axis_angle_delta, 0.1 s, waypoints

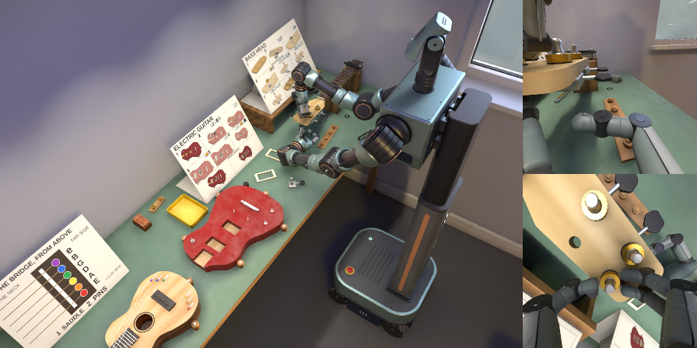R 604 -116 143, 0 0 -100, -78 63 0, 26, tips 0 -22 129, 12 21 131, -12 21 131. L 506 -114 81, -12 -99 -5, -99 12 -9, 57, tips 0 -28 106, 12 -103 128, -12 -100 131. Base. Camera -243 1240 1497, 43 -52 -74, -81 -59 -6

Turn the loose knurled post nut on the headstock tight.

right position: 0.0 0.1 0.0; rotation: -0.01 -0.02 1.00 0.9; gripper: 2.6; thumb: 0.0 0.1 0.0; index: 0.0 0.0 0.0; middle: 0.0 -0.2 0.0
left position: 0.1 0.1 0.1; rotation: 0.32 -0.78 0.54 0.7; gripper: 5.8; thumb: 0.0 0.0 0.1; index: 0.0 -0.4 -0.4; middle: 0.0 0.0 0.0
base: 0.0 0.0 0.0
